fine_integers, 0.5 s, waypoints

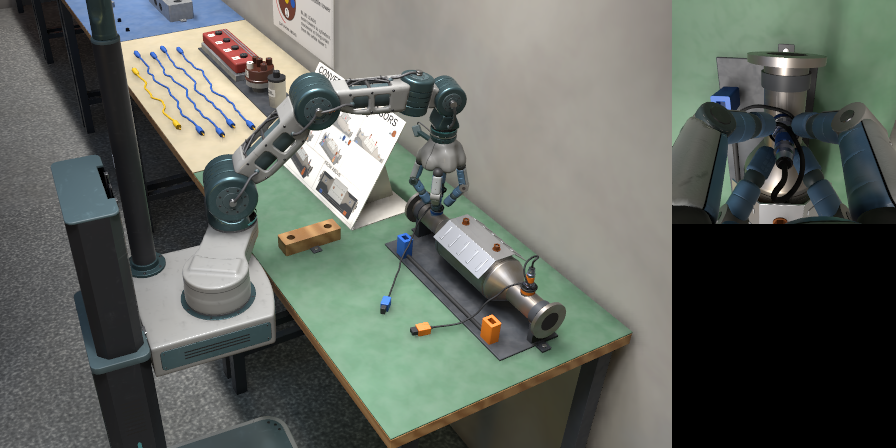R 610 49 139, 0 0 -100, 79 -61 0, 28, tips 0 -24 157, 23 0 157, 0 23 157, -23 0 157. Base. Camera -210 -1246 1118, 33 75 -57, 92 -40 0
60967,4856,13901,28193,13848,28,2824,0,-2378,15718,2319,0,15697,0,2346,15725,-2346,0,15706,0,0,0

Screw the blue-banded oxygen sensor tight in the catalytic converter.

60936,4855,13907,16671,26639,46,2814,0,-2412,15730,2305,0,15700,0,2387,15737,-2400,0,15721,6,0,-2
